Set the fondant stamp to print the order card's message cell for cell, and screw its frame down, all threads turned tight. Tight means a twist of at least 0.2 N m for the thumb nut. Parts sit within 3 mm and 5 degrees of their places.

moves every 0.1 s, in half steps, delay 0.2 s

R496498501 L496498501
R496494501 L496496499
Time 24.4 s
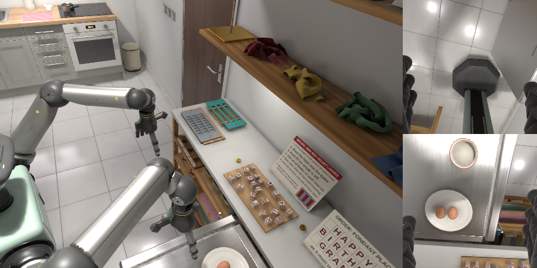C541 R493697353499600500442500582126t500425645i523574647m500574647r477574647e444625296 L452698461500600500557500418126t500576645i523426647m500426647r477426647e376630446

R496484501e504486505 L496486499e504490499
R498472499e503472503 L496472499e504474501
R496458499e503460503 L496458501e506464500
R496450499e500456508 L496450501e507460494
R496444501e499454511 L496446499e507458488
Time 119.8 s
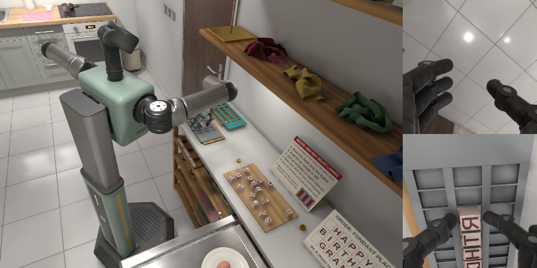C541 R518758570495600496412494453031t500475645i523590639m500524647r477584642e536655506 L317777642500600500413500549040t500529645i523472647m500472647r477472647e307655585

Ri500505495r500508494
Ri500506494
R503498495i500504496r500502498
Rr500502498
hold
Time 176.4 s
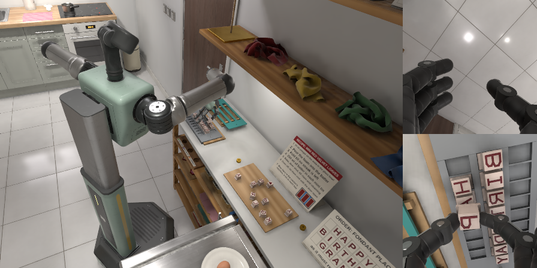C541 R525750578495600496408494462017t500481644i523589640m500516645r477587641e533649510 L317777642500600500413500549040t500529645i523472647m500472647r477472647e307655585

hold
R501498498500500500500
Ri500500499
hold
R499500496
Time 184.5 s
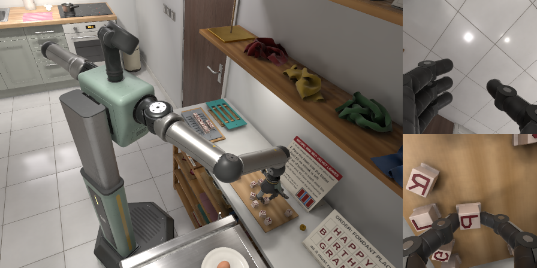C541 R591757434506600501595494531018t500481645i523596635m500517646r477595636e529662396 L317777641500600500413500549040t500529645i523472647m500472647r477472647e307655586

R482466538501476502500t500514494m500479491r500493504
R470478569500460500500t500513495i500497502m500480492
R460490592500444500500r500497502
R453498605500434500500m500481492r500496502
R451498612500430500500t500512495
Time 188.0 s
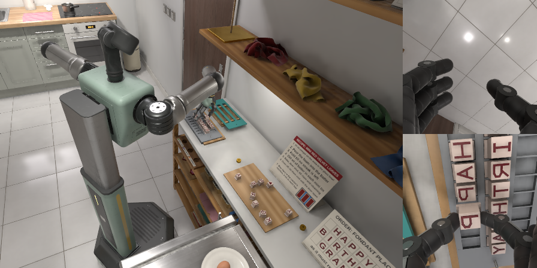C541 R522753587495600492411492455018t500481644i523587642m500517646r477580645e522653522 L317777641500600500413500549040t500529645i523472647m500472647r477472647e307655585

R499512502492500500500e436532539
R498510499e469518517 Le500506500
R501508496e482514509
R503504497e486512508
R502504493504500499500e515500494
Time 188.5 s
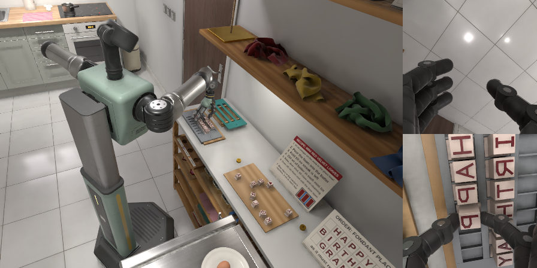C541 R522757588494598482411487457018t500481644i523587642m500517646r477580645e506660532 L317777642500600500413500549040t500529645i523472647m500472647r477472647e307655585

R500504492510500497500t500510497m500485495
R502502491518500497500t500503499i500501500m500495499
R501502489522500498500t500499500m500501500
R502500491516500499500
R501500496t500499500
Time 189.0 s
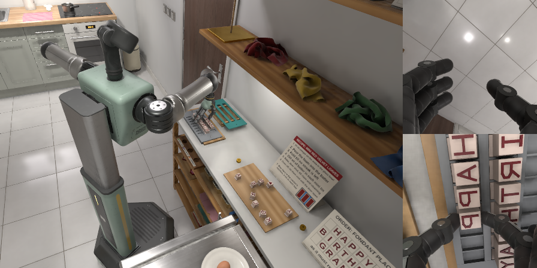C541 R522759587496599491411492456019t500481645i523587642m500518647r477580645e516658526 L317777642500600500413500549040t500529645i523472647m500472647r477472647e306656585

R499498498t500499500i500499501m500501500
R499496498t500497500i500498501m500503500
Rt500494500i500505497m500506500r500507496
R501496496i500509493m500506500r500513492
Ri500513490m500506500r500514492
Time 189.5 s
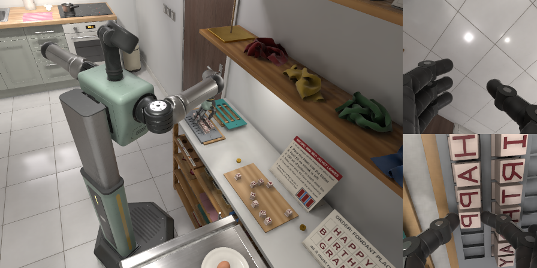C541 R522758587496600495411494455024t500478645i523586642m500520646r477580645e522656521 L317777642500600500413500549040t500529645i523472647m500472647r477472647e306656585

Rm500505500r500513491
Ri500507495m500505500r500511491
Rr500508493
Rm500504501
R499496496i500505495m500504502
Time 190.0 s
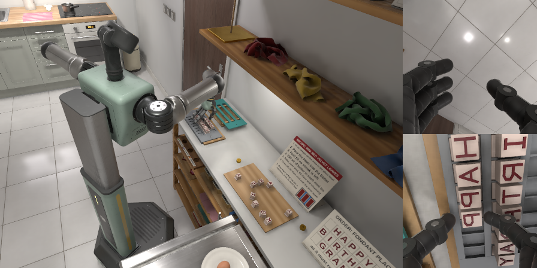C541 R523758587496600496411494455033t500474645i523596635m500524646r477598633e522656521 L317777642500600500413500549040t500529645i523472647m500472647r477472647e306656585

R499488496r500502499
R499478496
R499470496t500499500i500502498
R506470486500506500500m500499499
R518478468500516500500
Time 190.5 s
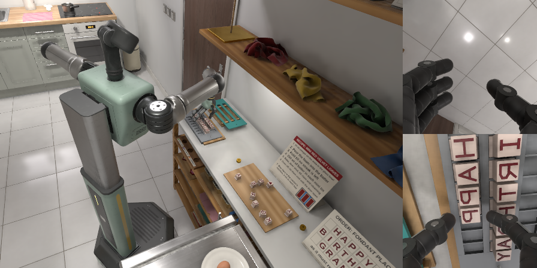C541 R522755587496600495411494455036t500474645i523602630m500527647r477603629e523655521 L317777642500600500413500549040t500529645i523472647m500472647r477472647e306656585

R532486443500528500500
R545492418500540500500
R555496401500550500500
R559498392501554502500
R560498389501556502500e557502392
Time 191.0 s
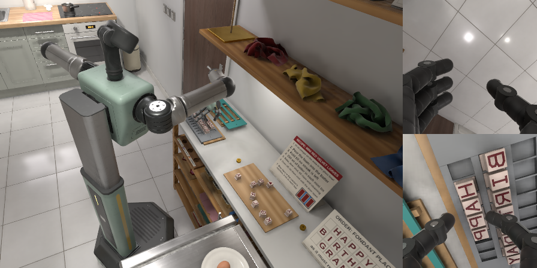C541 R532751571495600497401495484036t500473645i523602629m500526646r477603629e538652503 L317777642500600500413500549040t500529645i523472647m500472647r477472647e306656585

R560498389500556500500
R560498389500556500500
R560500387500556500500
R560500387500556500500
R561498387500556500500e511504391 Le508494506
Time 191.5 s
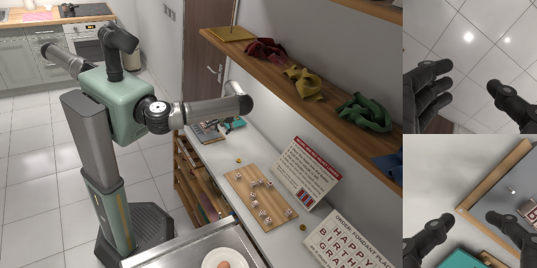C541 R546751544494600500405495531036t500473645i523602629m500526646r477603629e549653477 L317777642500600500413500549040t500529645i523472647m500472647r477472647e306656585

R560500389501556502500e503502393
R560500389501556502500e496506397
R560500387500556500500e489508401
R560498387500556500500
R560498389500556500500
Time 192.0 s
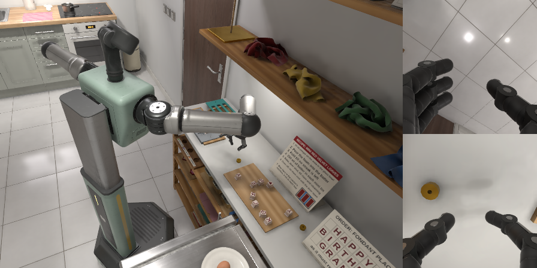C541 R563751514495600504435494576036t500473645i523602629m500526646r477603629e552655446 L317777641500600500413500549040t500529645i523472647m500472647r477472647e307655585

R560498389499556498500
R560500387499556498500
R558500390500556500500
R558500390500556500500
R560500387500556500500
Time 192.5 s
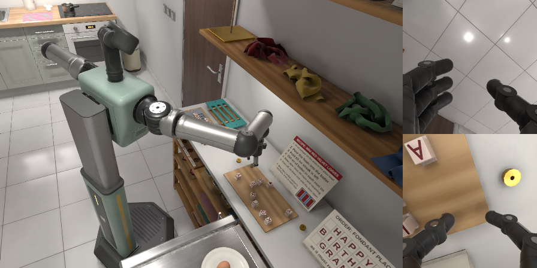C541 R580751485498600506482494598036t500473645i523602629m500526646r477603629e545658422 L317777641500600500413500549040t500529645i523472647m500472647r477472647e307655585

R558498390500554500500
R556498390498556501500
R558498390498558499500
R557500392499556498500
R558500388499556498500
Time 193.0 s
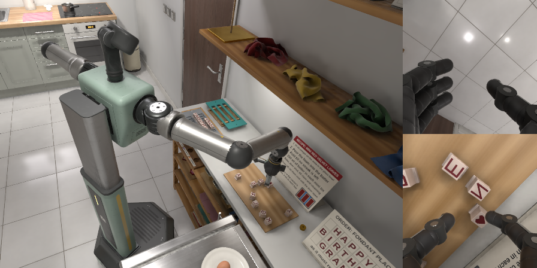C541 R596751455501600506536494593036t500473645i523602629m500526646r477603629e539660409 L317777641500600500413500549040t500529645i523472647m500472647r477472647e307655585

R556498390499554498500
R551500400500550500500
R546504412500546500500
R534508436498534499500
R521514463498518499500e513500523
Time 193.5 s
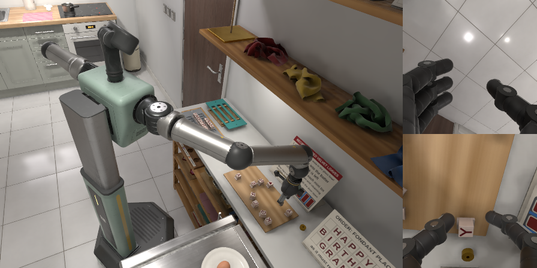C541 R612751427504600505577494564036t500473645i523602629m500526646r477603629e539661409 L317777641500600500413500549040t500529645i523472647m500472647r477472647e307656585

R509512481499508498500e507496510
R502504493
hold
hold
hold
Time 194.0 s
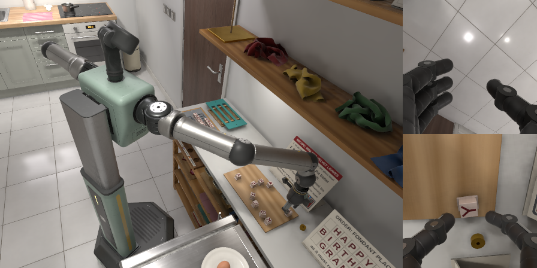C541 R616754420505600504584494553036t500473645i523602629m500526646r477603629e542661413 L317777641500600500413500549040t500529645i523472647m500472647r477472647e307655585

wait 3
R496500499
hold
hold
R500500500
R500510500498498501500
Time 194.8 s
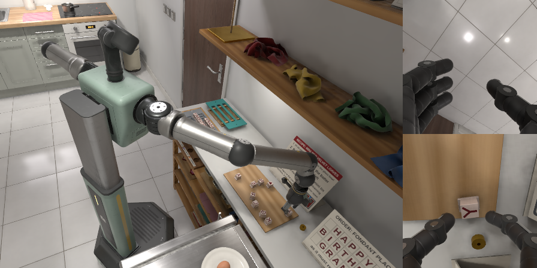C541 R616754420505600503584494553036t500473645i523602629m500526646r477603629e541661413 L317777641500600500413500549040t500529645i523472647m500472647r477472647e307655585

R500520500498494501500t500505499i500499501m500492498r500499501
R502522499t500501500i500501500m500499500r500499500
R500520500t500503500m500497500
R498514499t500510498i500497503m500487497r500498502
R498506499t500502501i500499500m500499501r500503498
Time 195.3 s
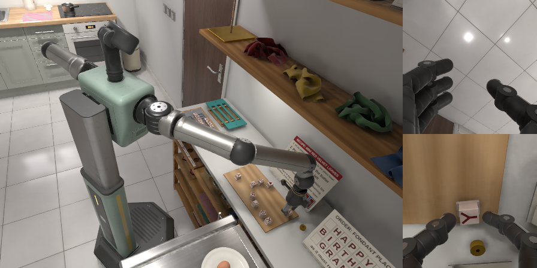C541 R616759420505600503583495556031t500475645i523603629m500523646r477600631e543662415 L317777641500600500413500549040t500529645i523472647m500472647r477472647e307655585

Rt500504500m500497501
Rt500503499i500501499m500496499r500503497
Rt500514495i500498502m500479492r500499501
Rt500522491i500496504m500468484r500496503
R498490499t500523490i500494505m500468483r500494505
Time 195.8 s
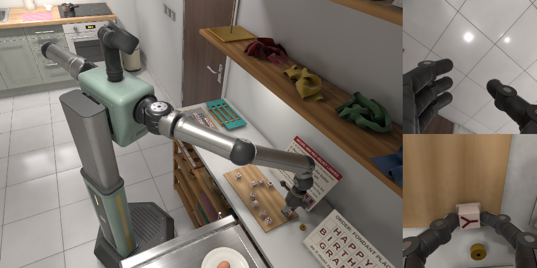C541 R616760420505600503583494556021t500479644i523602629m500518646r477600631e543662415 L317777641500600500413500549040t500529645i523472647m500472647r477472647e307655585

R498478499t500523490i500494505r500493505
R498466499i500494505m500469484r500494505
R496462501501498502500t500521491i500493505m500470485r500494504
R487464520501490502500i500493505r500494504
R477468542500480500500i500494504m500471485
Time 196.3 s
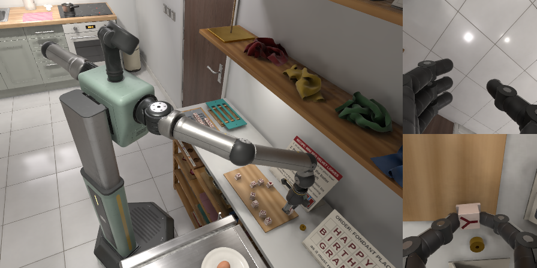C541 R616755420505600503583494556017t500481644i523594636m500516645r477592638e542661414 L317777641500600500413500549040t500529645i523472647m500472647r477472647e307655585

R461480567500466500500t500520492i500494504m500471486r500496503
R448490589500454500500m500472486r500497502
R442496604500448500500t500519492r500499501
R439498609500446500500r500502499
R438500611501444502500m500473487r500502499
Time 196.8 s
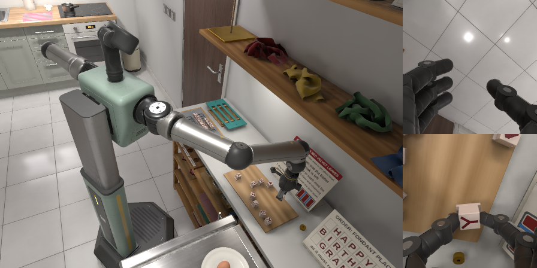C541 R607749437504600504563494578017t500481644i523586642m500516645r477586642e538660408 L317777641500600500413500549040t500529645i523472647m500472647r477472647e307655585

R438500611501444502500
R438498611502446501500
R438498611502444501500
R439498609501446502500e526488547
R439500609500446500500e527484557
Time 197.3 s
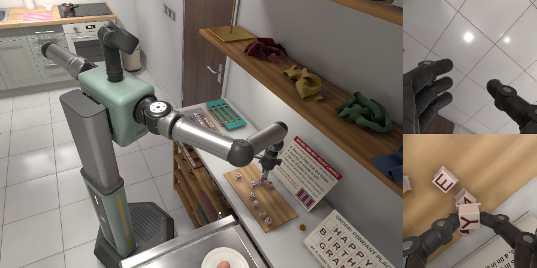C541 R589749468501600505515495599018t500481644i523585643m500516645r477588641e540659411 L317777641500600500413500549040t500529645i523472647m500472647r477472647e307655585

R440498611500444500500e531486564
R437498609501444502500t500518493m500474488r500501499e529490573
R438498611501444502500e529488579
R438500611502444501500e524490591
R437500609500446500500r500498501e521490596
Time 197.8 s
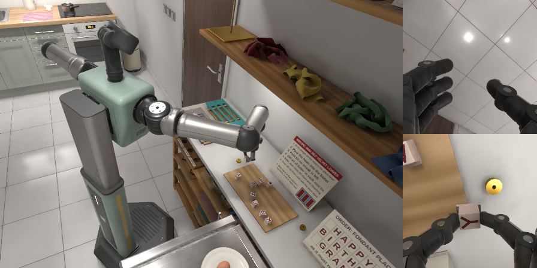C541 R573749497498600504463495593018t500481644i523585643m500516645r477588641e548656427 L317777641500600500413500549040t500529645i523472647m500472647r477472647e307655585

R437498609500446500500r500496502e515490604
R437498609501444502500e508492610
R437498609502444501500t500517493m500475489r500496502e500494610
R437500609502446499500r500496502e492492617
R439498607500446500500
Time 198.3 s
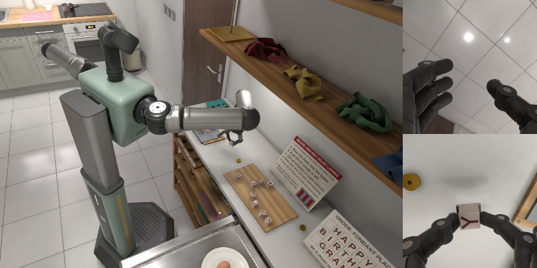C541 R555749528495600502421495561018t500481644i523585643m500517646r477584642e552654454 L317777642500600500413500549040t500529645i523472647m500472647r477472647e307655585

R436498612500444500500
R437500609502444499500m500476489r500497501
R437498607502446501500
R439498607502446499500
R438500605502446499500t500516493r500498501e429494618
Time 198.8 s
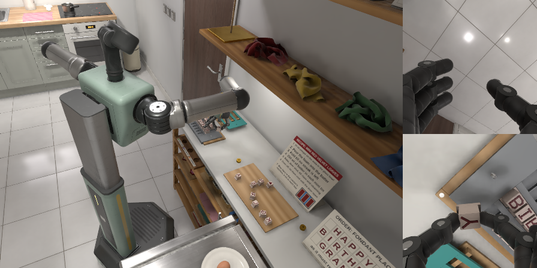C541 R538750558494600499401495513018t500481644i523585643m500517646r477580644e546652486 L317777642500600500413500549040t500529645i523472647m500472647r477472647e307655585

R440500602500446500500
R447498592500452500500
R453502578502460499500
R469506552502470499500
R482510530502482499500
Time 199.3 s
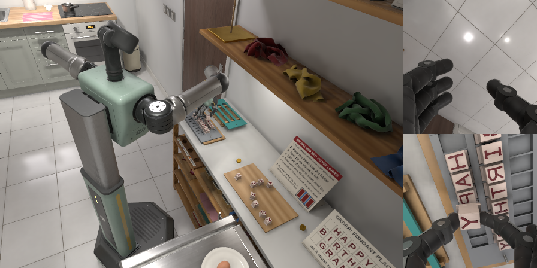C541 R521750588495600496407494463018t500481644i523585643m500517646r477577645e523652520 L317777642500600500413500549040t500529645i523472647m500472647r477472647e307655585

R493506510502492499500
R498502501
hold
hold
R499498496
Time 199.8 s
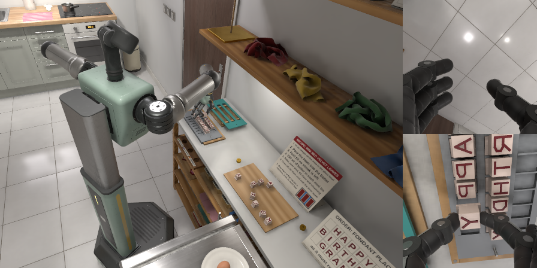C541 R519751593496600496411494454018t500481644i523585643m500517646r477577645e517654525 L317777641500600500413500549040t500529645i523472647m500472647r477472647e307655585

hold
R500498494
R502498493
hold
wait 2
R499506496492500500500
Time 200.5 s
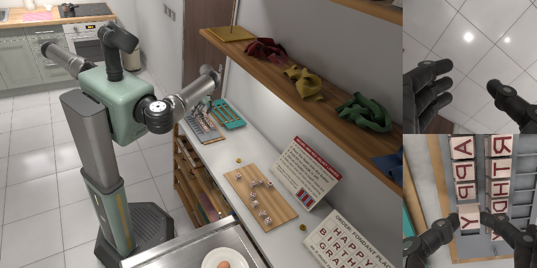C541 R519752593496600496411494454018t500481644i523585643m500517646r477577645e518654525 L317777641500600500413500549040t500529645i523472647m500472647r477472647e307655585

R500516494482502501500
R502528491478502504500e399552562
R501518502484500502500e394558553
R497506505e424548534
R496504501t500517493m500475488e468526511
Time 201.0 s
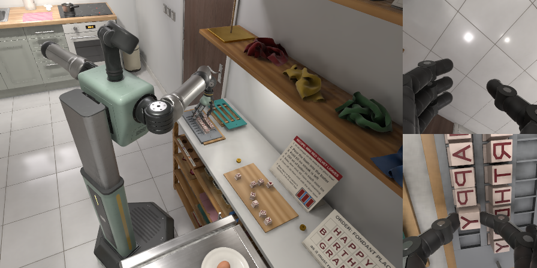C541 R520756592493598484411487457018t500481644i523585643m500517646r477577645e505659533 L317777642500600500413500549040t500529645i523472647m500472647r477472647e307655585

R501506496e494504502
R503504495e506488498
R502504493506500498500
R500506492510500499500t500513495m500480492
R501504489516500498500t500504499m500493498
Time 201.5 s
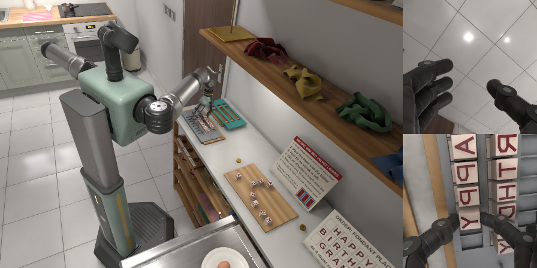C541 R520757594494598482411487457018t500481644i523585643m500517646r477577645e497664536 L317777641500600500413500549040t500529645i523472647m500472647r477472647e307655585

R501502487522500496500t500499500m500500501
R502498491516500499500m500500499
R501498496506500500500t500499500m500501500
R499498498m500500499
R499494498t500497500m500502500
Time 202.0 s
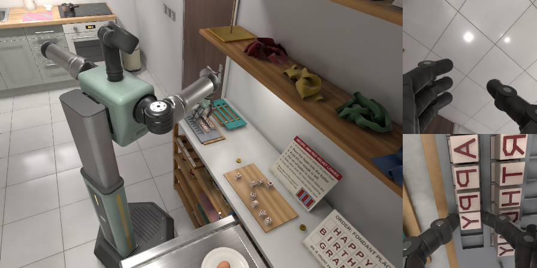C541 R520758592496600496411494455021t500480644i523585643m500519646r477577645e516658526 L317777641500600500413500549040t500529645i523472647m500472647r477472647e307655585

Rt500495500m500504500
R501496496
Rt500498500i500501499r500502499
Ri500502499r500503499
hold
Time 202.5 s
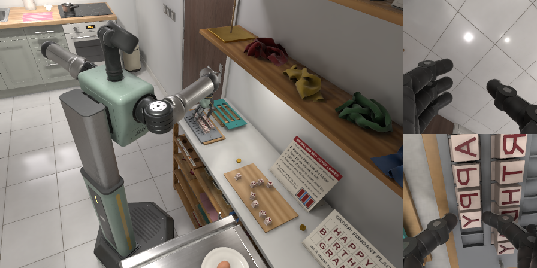C541 R520758593496600496411495455029t500475645i523585643m500522646r477577645e517657526 L317777642500600500413500549040t500529645i523472647m500472647r477472647e307655585

R499492498r500502499
R499484496
R499474496i500505497r500508496
R502470493t500498500i500508494m500502500r500514492
R510472478t500497500i500507495m500503500r500516489
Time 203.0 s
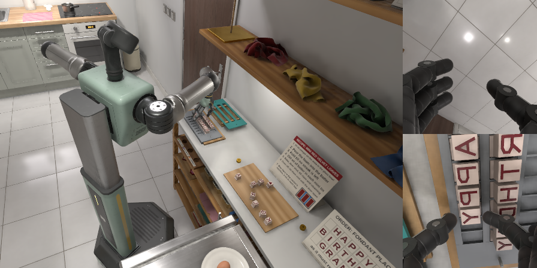C541 R520756593496600496411495455030t500475645i523587641m500523646r477580644e517656526 L317777642500600500413500549040t500529645i523472647m500472647r477472647e307655585

R523480458i500512490r500513490
R538488435i500511491r500509493
R550494419r500507495
R553498410
R555498408i500506495
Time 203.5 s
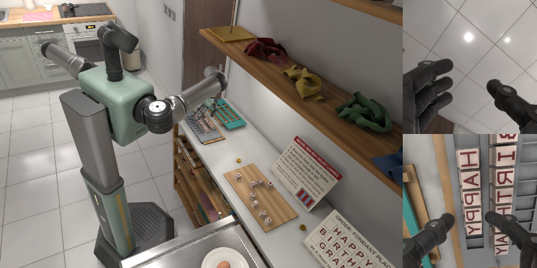C541 R526751583496600496411495455035t500473645i523596635m500526646r477600631e526651518 L317777642500600500413500549040t500529645i523472647m500472647r477472647e307655585

R555498408i500503498r500501499
R555498408500498500500i500504496r500502498
R555498408
R557498407
R558498405
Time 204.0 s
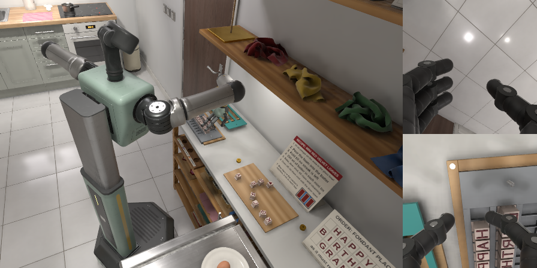C541 R541751558496600496411495454036t500472645i523601631m500526646r477601631e542648495 L317777642500600500413500549040t500529645i523472647m500472647r477472647e307655585

R557500407r500503497
R556500405500500500500
R556498405
R556498405
R556500405e505496428
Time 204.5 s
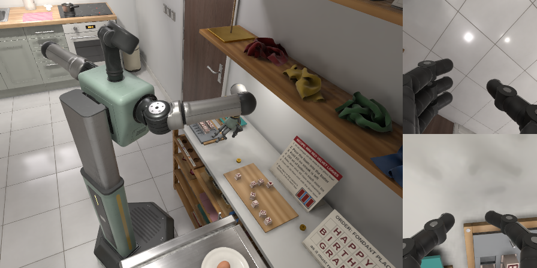C541 R556750534495600497411494454036t500472645i523602629m500526646r477601631e550648471 L317777642500600500413500549040t500529645i523472647m500472647r477472647e307655585

R556500405
R557498407
R557498407
R556500405
R555500408500498500500
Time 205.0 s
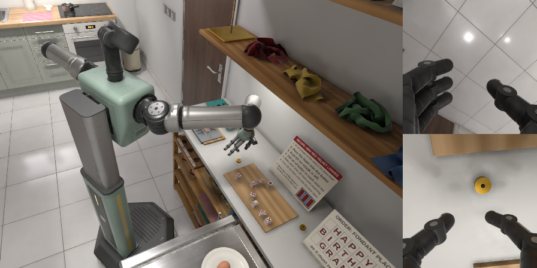C541 R572750509495600497411494454036t500472645i523602629m500526646r477601631e551648450 L317777641500600500413500549040t500529645i523472647m500472647r477472647e307655585

R556500405e490500451
R556498405
R555498408
R555500408e492518463
R555500408
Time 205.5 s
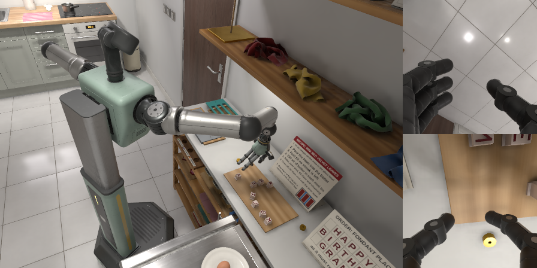C541 R587750484494600497412494453036t500472645i523602629m500526646r477601631e549649434 L317777641500600500413500549040t500529645i523472647m500472647r477472647e307656585

R550502413
R543504425
R530512446
R517518470
R507512488
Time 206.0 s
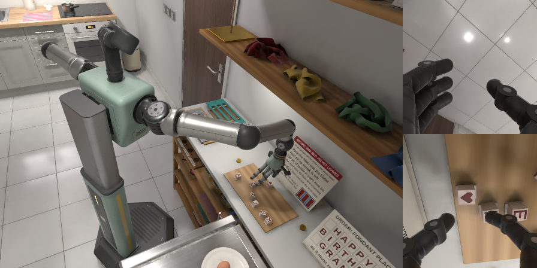C541 R601751462494600497412494453036t500472645i523602629m500526646r477601631e547653427 L317777641500600500413500549040t500529645i523472647m500472647r477472647e307655585

hold
hold
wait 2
R498500499
R498500501
R498500501
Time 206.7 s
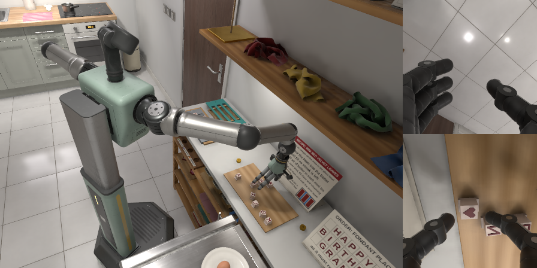C541 R602754460495600497412494453036t500472645i523602629m500526646r477601631e547654427 L317777641500600500413500549040t500529645i523472647m500472647r477472647e307655585

hold
hold
hold
R498502499500490500500r500502498
R498508499500482500500t500505499i500498502m500493498r500501499
R498512499500478500500t500501500i500501500m500500501r500502498e502510501
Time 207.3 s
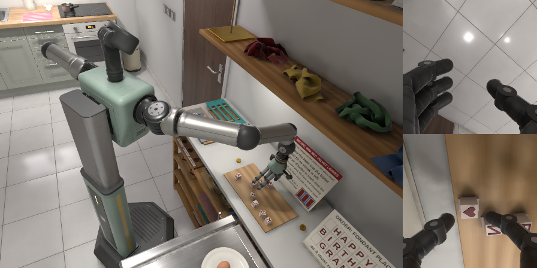C541 R602754460495600497412494453036t500472645i523602629m500526646r477601631e547654427 L317777641500600500413500549040t500529645i523472647m500472647r477472647e307655585

R498514499500478500500t500503499i500500501m500495499r500502498e502516501
R499516498500486500500t500509498i500495504m500487497r500499500
R499518498t500500501i500499500m500500501r500503497
R499514498t500502501i500501499m500500501
R499508498t500501500m500498500
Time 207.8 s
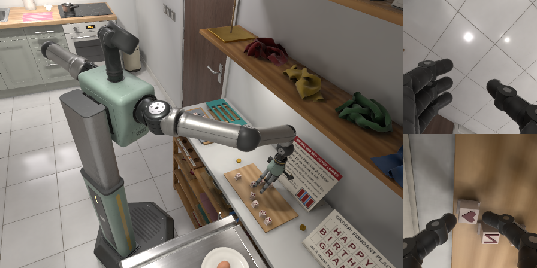C541 R602757460495600496421493439026t500476644i523602630m500520645r477599633e548656427 L317777641500600500413500549040t500529645i523472647m500472647r477472647e307655585

Rt500512496i500502498m500481493r500502498
Rt500521492i500498502m500469485r500498502
Rt500522491i500494504m500469484r500495504
Rt500522490i500494504m500470484r500494504
R498490499t500522490i500494504m500469484r500494504
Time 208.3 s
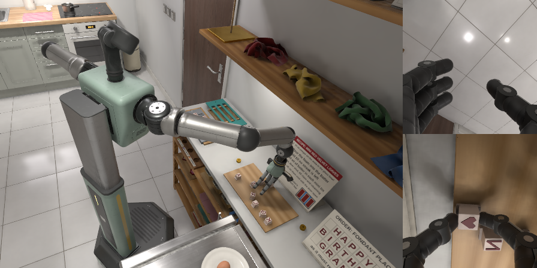C541 R602760460495600496421493439019t500479644i523597634m500516645r477597634e548657428 L317777641500600500413500549040t500529645i523472647m500472647r477472647e307655585

R498478499i500493504r500494504
R499468498i500493504r500493504
R496462501500502500500t500521491i500493504r500493504
R486462516500512500500i500493504
R475466538502524499500i500493504r500495503
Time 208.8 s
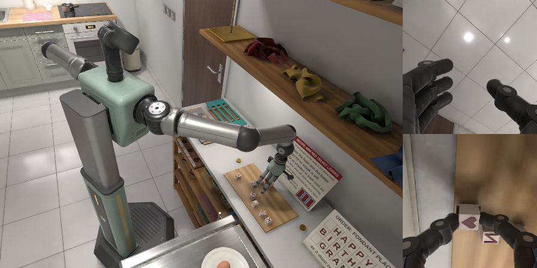C541 R602756460495600496421494439018t500480644i523588640m500516645r477588640e547656427 L317777641500600500413500549040t500529645i523472647m500472647r477472647e307655585

R462480563500540500500
R447492584501554502500
R440498598501562502500
R436498603502566501500e509494533
R435498602502566501500
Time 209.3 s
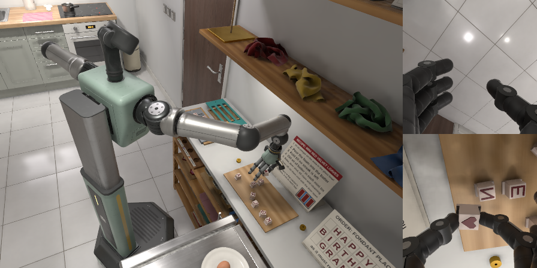C541 R594749473495600497407494463018t500480644i523580645m500516645r477581644e547655427 L317777641500600500413500549040t500529645i523472647m500472647r477472647e307655585

R437496599502568501500
R435500600501568502500
R436500603501568502500
R438498603502568501500
R436498603502568501500e509498568
